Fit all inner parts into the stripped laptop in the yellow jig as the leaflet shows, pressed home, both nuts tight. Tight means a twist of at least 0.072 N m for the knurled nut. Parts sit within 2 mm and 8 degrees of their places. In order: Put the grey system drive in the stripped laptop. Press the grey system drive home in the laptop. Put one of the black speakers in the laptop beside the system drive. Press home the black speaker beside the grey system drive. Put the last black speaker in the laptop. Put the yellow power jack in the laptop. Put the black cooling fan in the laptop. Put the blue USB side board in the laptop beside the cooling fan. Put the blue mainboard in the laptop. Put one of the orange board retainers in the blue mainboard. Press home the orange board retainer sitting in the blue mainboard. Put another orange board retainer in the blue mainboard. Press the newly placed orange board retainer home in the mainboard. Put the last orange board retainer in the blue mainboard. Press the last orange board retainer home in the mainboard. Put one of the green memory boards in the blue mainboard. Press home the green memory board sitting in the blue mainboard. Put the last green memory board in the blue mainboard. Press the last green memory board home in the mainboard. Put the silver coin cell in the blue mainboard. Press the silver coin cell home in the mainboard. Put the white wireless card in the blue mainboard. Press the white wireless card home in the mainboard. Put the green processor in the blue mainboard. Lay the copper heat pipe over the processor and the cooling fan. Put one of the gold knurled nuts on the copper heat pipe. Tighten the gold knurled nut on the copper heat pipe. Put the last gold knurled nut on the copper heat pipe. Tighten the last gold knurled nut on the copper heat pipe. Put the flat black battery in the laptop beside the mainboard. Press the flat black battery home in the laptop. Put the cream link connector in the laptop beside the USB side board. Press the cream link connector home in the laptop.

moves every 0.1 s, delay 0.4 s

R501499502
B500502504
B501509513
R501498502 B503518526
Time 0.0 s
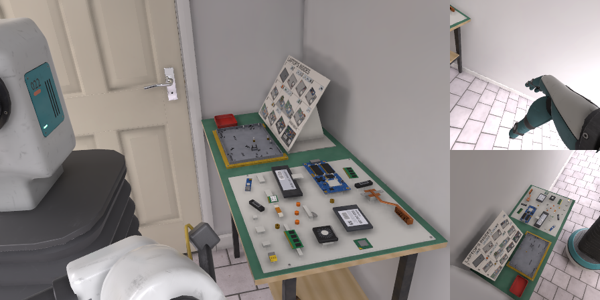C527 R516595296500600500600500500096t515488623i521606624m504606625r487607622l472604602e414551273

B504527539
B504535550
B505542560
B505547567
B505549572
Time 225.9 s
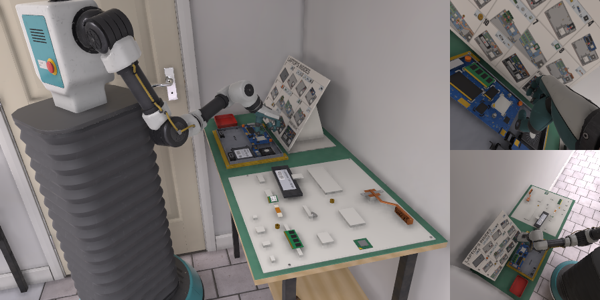C527 R535644565500600501594499535021t517522607i517572608m507543574r490540566l479539560e451608505

hold
hold
B497499496
B489496484
B478492467
B467488452
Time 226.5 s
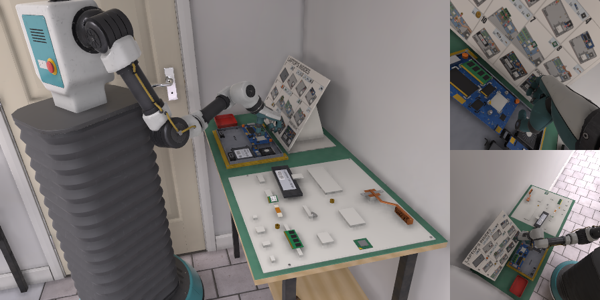C527 R535644564500600501594500535021t517522607i517572608m507543574r490540566l479539560e451608504

B459486441
B455485436
B455485436
B459486442
B467489452
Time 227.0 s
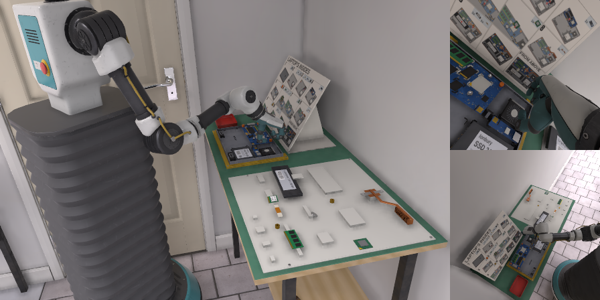C527 R535644537500600500597500525021t517522607i517572608m507543574r490540566l479539560e442608481

B478493466
B489496482
hold
hold
hold
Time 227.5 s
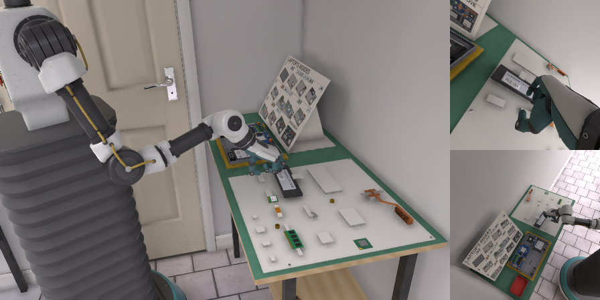C527 R523644484501600501600499504021t517522607i517572608m507543574r490540566l479539560e424608454

hold
hold
hold
hold
hold
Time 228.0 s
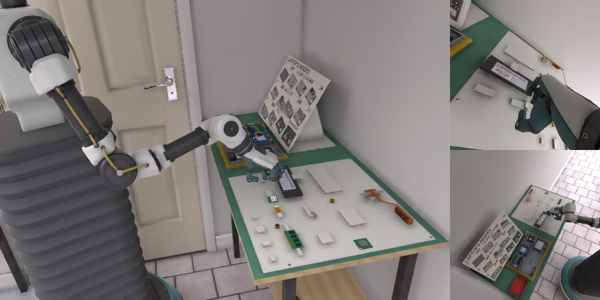C527 R523644481500600501600500502021t517522607i517572608m507543574r490540566l479539560e423608452

hold
hold
hold
hold
R500498494
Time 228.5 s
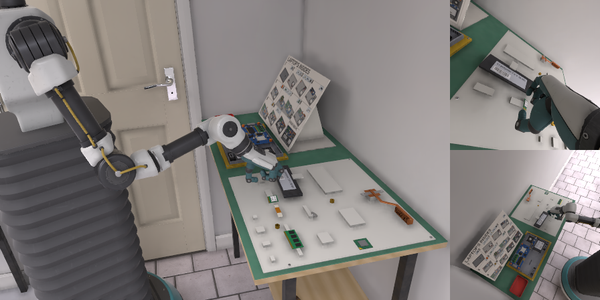C527 R522644481500600501600500502021t517522607i517572608m507543574r490540566l479539560e423608452

R502498486500499500500
R505499474500497499500
R508499462500496499500
R510499450500495499500
R511498441500495499500
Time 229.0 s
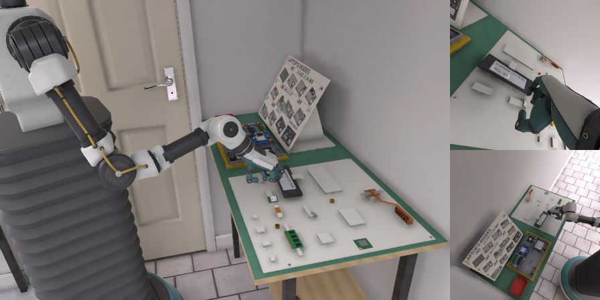C527 R523644478500600501600500502021t517522607i517572608m507543574r490540566l479539560e424607449

R512498438500495499500
R512498441500495499500
R511498447500495499500
R510499455500495499500
R507504466
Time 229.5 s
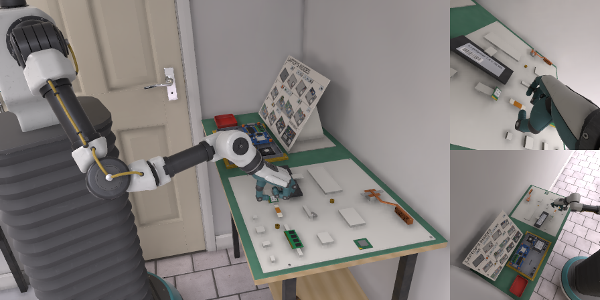C527 R530645451502600501599498511021t517522607i517572608m507543574r490540566l479539560e428597423

R504509477499498499500
R502511489
R501509497
R499505501
R499501501500500500500
